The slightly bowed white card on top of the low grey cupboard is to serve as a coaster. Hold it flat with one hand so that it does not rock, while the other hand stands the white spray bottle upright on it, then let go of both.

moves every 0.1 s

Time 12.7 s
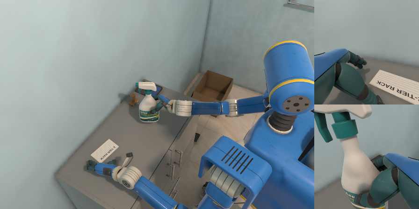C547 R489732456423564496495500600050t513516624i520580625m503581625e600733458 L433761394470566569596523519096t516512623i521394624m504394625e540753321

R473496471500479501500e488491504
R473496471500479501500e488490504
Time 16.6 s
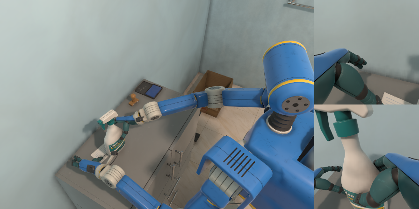C547 R449735413454563438420500560050t515516625i520580625m503581625e572709454 L418752394473565571596524514096t515513623i521394624m504394625e523746319

hold
hold
L503497500
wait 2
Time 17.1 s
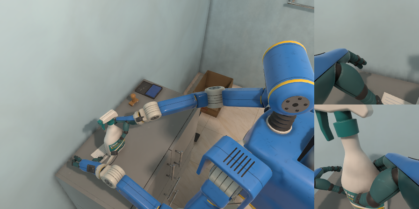C547 R449735414454563438420500560050t515516625i520580625m503581625e572709454 L418752394473565571596524514096t515513623i521394624m504394625e523746319

hold
R505495502 L504498502 B500501501
R508495505500501500500 L507497506500501500500 B502503504
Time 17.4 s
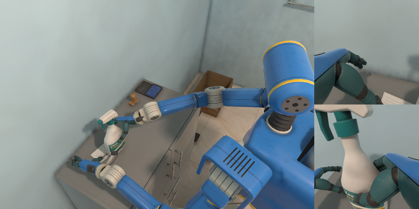C547 R450735413454563438420500560050t515516625i520580625m503581625e572709454 L418752394473565571596524514096t515513623i521394624m504394625e524747319

R513496510500502500500 L511497512500502500500 B504505508
R517497514500503500500 L514497518500503500500 B506507513
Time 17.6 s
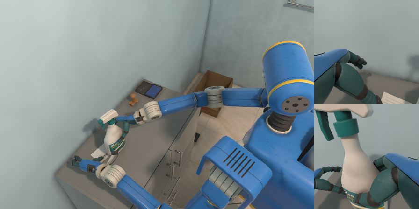C547 R450735413454563438420500560050t515516625i520580625m503581625e572710455 L419752395473565571596524514096t515513623i521394624m504394625e523747319

R521498519500503500500 L517499523500503500500 B508509516
R523496521500503500500 L520498526500504501500 B509511519
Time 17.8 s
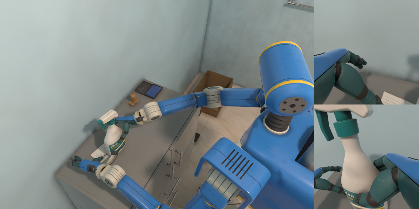C547 R450735413454564438420500560050t515516625i520580625m503581625e571712457 L418752394473565571596524514096t515513623i521394624m504394625e523748319

R525496523500504500500e522508520 L522498527500504501500e504504509 B510511520
R525496522500504500500e522508519 L521497526500504500500e504504509 B509511520
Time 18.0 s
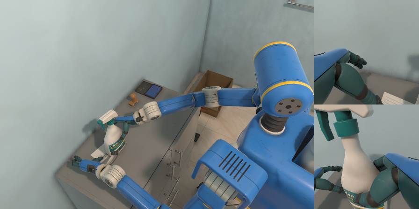C547 R449735413454564438420500560050t515516625i520580625m503581625e569714460 L418753394473565571596524515096t515513623i521394624m504394625e523749318

R524495521500504501500t504538488m501485497e521507518 L521497525501504500500 B509510518
R522496519499503501500e518506515 L519496523501504500500 B508509516
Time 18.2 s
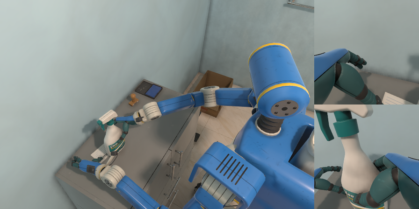C547 R449735413454564438420500560050t515516625i520580625m503581625e568716462 L418753394473565571596524515096t515513623i521394624m504394625e522750317

R518496515 L515497518500503500500 B506507513
R512496511500501500500 L510497512 B504505509
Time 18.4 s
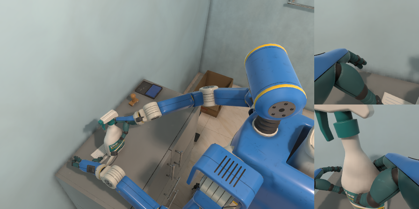C547 R449735413454563438420500560050t514516625i520580625m504581625e567717464 L418753394473565571596524515096t515513623i521394624m504394625e521750317

L507497506
R505495502
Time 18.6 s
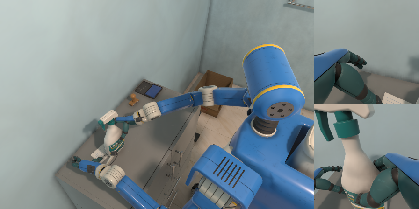C547 R449735413454564438420500559050t514516624i520580625m504581625e567717465 L418753394473565571596524515096t515513623i521394624m504394625e521751318

hold
L502497500
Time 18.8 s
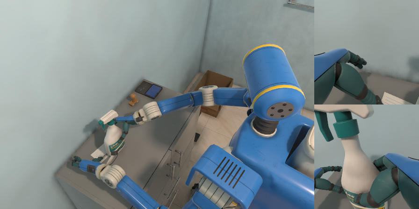C547 R450735413454564438420500559050t514516624i520580625m504581625e567717465 L418752394473565571596524515096t515513623i521394624m504394625e522751318

hold
R501496499
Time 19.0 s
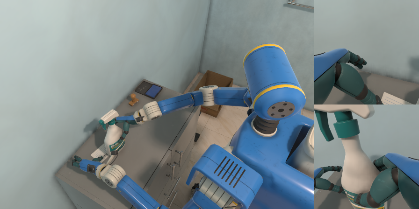C547 R450735414454563438420500559050t514516624i520580625m504581625e567717465 L418752394473565571596524515096t515513623i521394624m504394625e521751318

hold
hold
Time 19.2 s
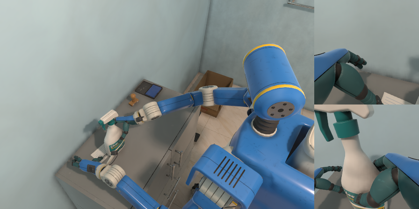C547 R449735413454564438420500559050t514516624i520580625m504581625e567717465 L418753394473565571596524515096t515513623i521394624m504394625e521751318

hold
R495496502 L500502505
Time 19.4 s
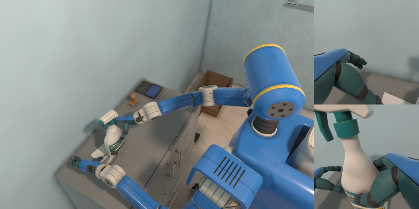C547 R449735413454564438420500559050t514516624i520580625m504581625e567717465 L418752394473565571596524515096t515513623i521394624m504394625e521751318

R486496503500501500500 L498507508
R479496504500502499500 L498510509
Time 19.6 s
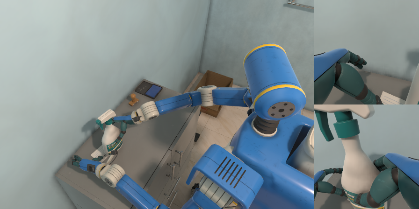C547 R446735414454564438420500560050t514516624i520580625m504581625e565716463 L417755396473565571596524515096t515513623i521394624m504394625e521751319

R478496505 L499511505
R480496505500502499500t507538488 L501509502
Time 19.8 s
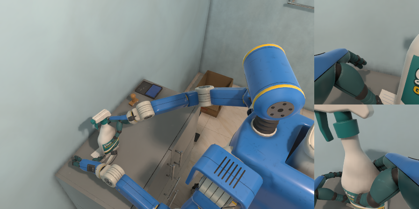C547 R441736415454564439420501561050t514516624i520580625m504581625e561714461 L417757397473565571596524515096t515513623i521394624m504394625e521751320

R482496504 L502507500
R486500504500502499500 L503505499
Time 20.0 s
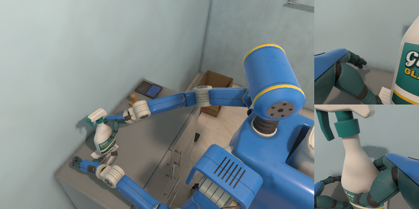C547 R437736415454564439421502561050t515516625i520580625m504581625e558712459 L417759397473565571596524515096t515513623i521394624m504394625e522751320

R490504503 L502503500
R496508502 L502501500
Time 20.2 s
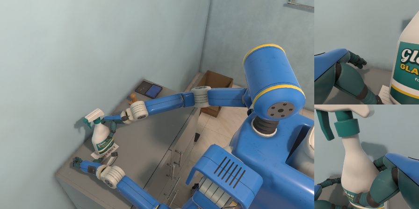C547 R434738416454565439422503562050t515516625i520580625m504581625e556711457 L417760397473565571596524515096t516513623i521394624m504394625e522751320

R500508500
R502507501 Lt499499501
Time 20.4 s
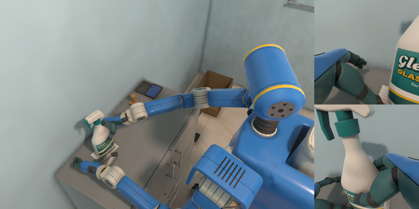C547 R434740416454565439422502562050t515516625i520580625m504581625e556712456 L417760397473565571596523515096t517513623i521394624m504394625e522751320

R502506500 Lt498499500
R502504500
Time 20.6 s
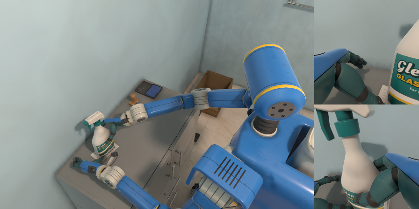C547 R434742416454565439422502562050t515516625i520580625m504581625e556713455 L417760397473565571596523515096t517513623i521394624m504394625e522751320

R502502500 Lt497499500
R502499501 Lt496499500
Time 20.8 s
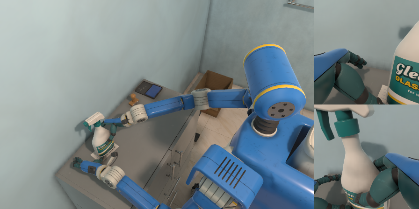C547 R434742416454565439422502562050t516516625i521580625m504581625e556713455 L417760397473565571596523515096t517512623i521394624m504394625e522751320

hold
Lt496499500
Lt496499500
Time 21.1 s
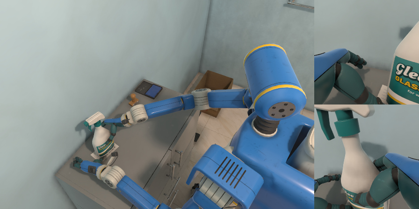C547 R434743416453565439422502562050t516516625i521580625m504581625e556713455 L417760397473565571596523515096t517512623i521394624m504394625e522751320

Lt495499500
Rt503538487
hold
R502500500t502531492i500480497m501488498 Lt495499500
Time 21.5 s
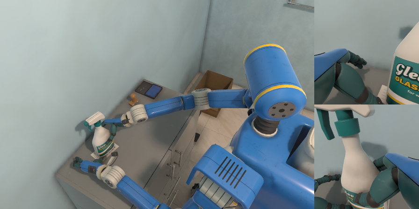C547 R434743416453565439422502562050t516516624i521580625m504581625e556713455 L417760397473565571596523515096t516512623i521394624m504394625e522751321

Rt501512498i500492499m500495499
Rt500499500i500501500m500501500
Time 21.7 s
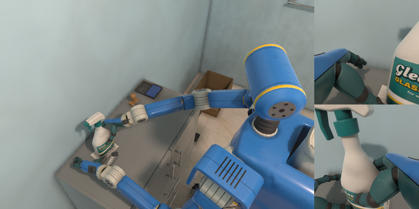C547 R434743416453565439422502562050t515515624i521580625m504581626e556714455 L417760397473565571596523515096t516512623i521394624m504394625e522751321

R501499501t501497500i499503500m499503500 Lt495500499
Rt501496500i499505500m500505500 Lt495500499
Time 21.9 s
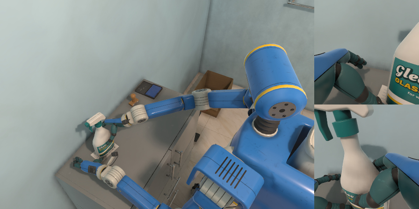C547 R434743416453565440422502562054t515513624i521582625m504582626e556714455 L417760397473565571596523515096t516512623i521394624m504394625e522751321

Rt500484500i500516500m500515500 Lt494500499
Rt500484499i500512500m500511500
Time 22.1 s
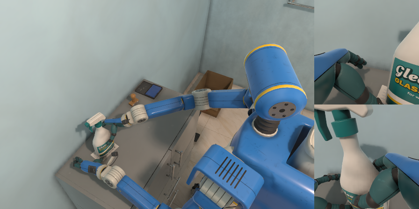C547 R434743416453565439422502562064t516508625i520587626m504587626e556713455 L417760397473565572596523515096t516512623i521394624m504394625e522751321

Rt500490500i501505500m500505500
Rt500499500 Lt494499499
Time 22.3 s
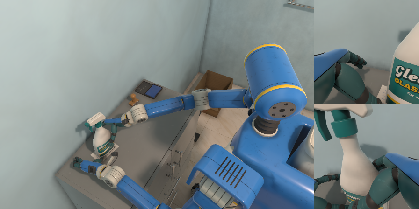C547 R434743416453565439422502562081t516498624i521594626m504594626e556713455 L417760397473565572596523515096t516512623i521394624m504394625e522751321

Rt500503500 Lt494498499
Lt493497499
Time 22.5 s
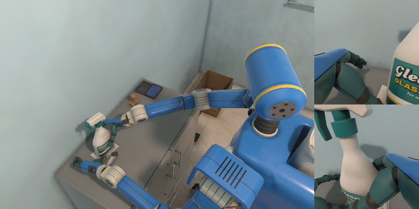C547 R434743416454565439422502562078t516499625i521593626m504593626e556713455 L417760397473565572596523515096t515512622i521394624m504394625e522751321

Lt497497500
L501499499t499497500
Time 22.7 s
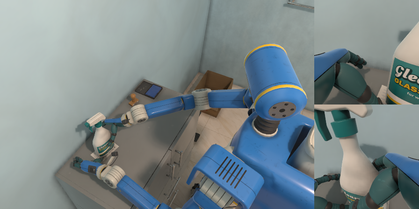C547 R434743416453565439422502562077t516501624i521593626m504593626e556713455 L417760397473565572596523515096t515511622i521394624m504394625e522751321

R505498505e503498507 L501495498t496496501
R510497512e508499513 L502488496
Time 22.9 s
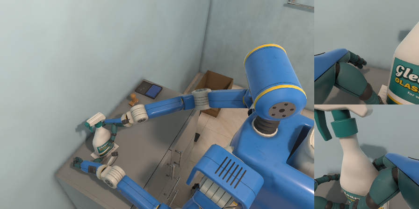C547 R435743416454565439422502562077t516501624i521593626m504592626e557713456 L417760397473565571596523515096t514509622i521394624m504394625e522751320

R519495523e516500522 L507481489t499499501
R525494530e523502526 L513477481t501503501
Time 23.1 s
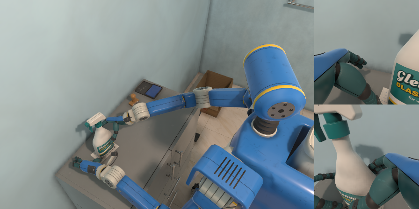C547 R437742420453565440422502562077t516501624i521593626m504592626e560713459 L418757395473565571596524515096t511508623i521394624m504394625e522751319

R530493536e528500531 L519477474t501504500
R532494537t499495500i500505499m500505499e530499531 L522478471
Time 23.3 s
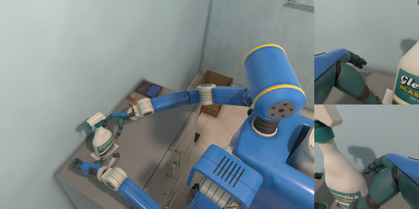C547 R443741427453565440422502563077t516501624i521593626m504592626e565714466 L421752390473565571596524515096t513510623i521394624m504394625e524751314

R530494536t500487499i500513499m500514500e530496529 L521482470t503502500
R528494535 L519484472
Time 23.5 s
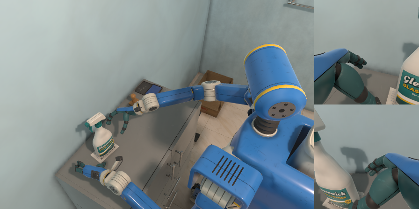C547 R449741435453565440422502563088t515496624i522599625m504598625e571713472 L425749384473565571596524515096t513511623i521394624m504394625e528751309

R522494528t500492499 L515487478t502501500
R517496521 L512489483
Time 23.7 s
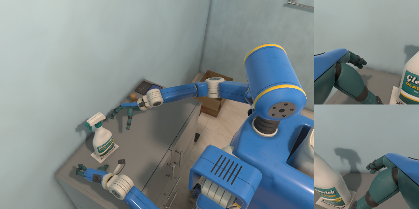C547 R453739441453565440422502563096t515488623i521605625m504606626e576712476 L428746380473565571596524515096t515512623i521394624m504394625e530750304

R510497512 L507493490
hold
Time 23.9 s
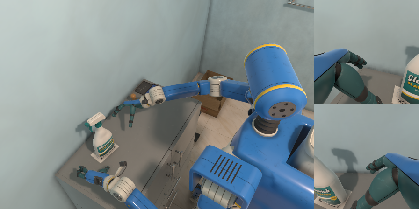C547 R456739444453565440422502562096t515488623i521604625m504606626e579712478 L430745377473565571596524515096t515512623i521394624m504394625e531750302

hold
R501499499
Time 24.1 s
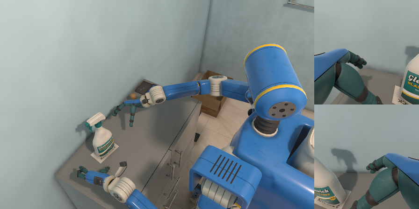C547 R456739444453565440422502562096t515488623i521604625m504606626e579712478 L430745377473565571596524515096t515512623i521394624m504394625e531750302

hold
hold
hold
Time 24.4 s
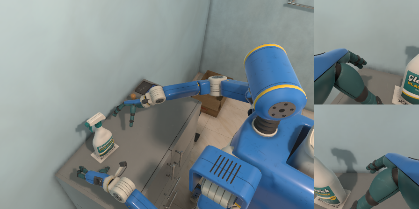C547 R456739444454565439422502562096t515488623i521604625m504606626e579712478 L430745377473565571596524515096t515512623i521394624m504394625e531750302

R501499501
hold
hold
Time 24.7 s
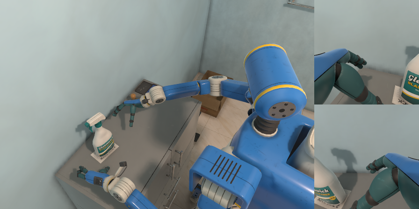C547 R456739444454565439422502562096t515488623i521604625m504606626e579712478 L430745377473565571596524515096t515512623i521394624m504394625e531750302

hold
hold
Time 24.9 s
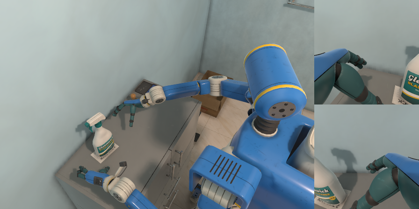C547 R456739444454565439422502562096t515488623i521604625m504606626e579712478 L430745377473565571596524515096t515512623i521394624m504394625e531750302

hold
hold
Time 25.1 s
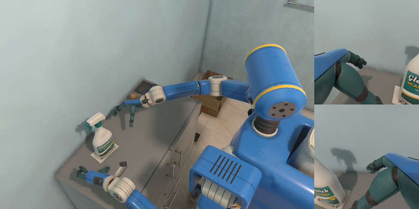C547 R456739444454565439422502562096t515488623i521604625m504606626e579712478 L430745377473565571596524515096t515512623i521394624m504394625e531750302

hold
hold
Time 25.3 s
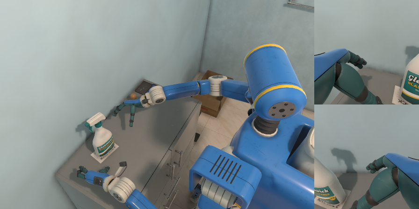C547 R456739444454565439422502562096t515488623i521604625m504606626e579712478 L430745377473565571596524515096t515512623i521394624m504394625e531750302

done
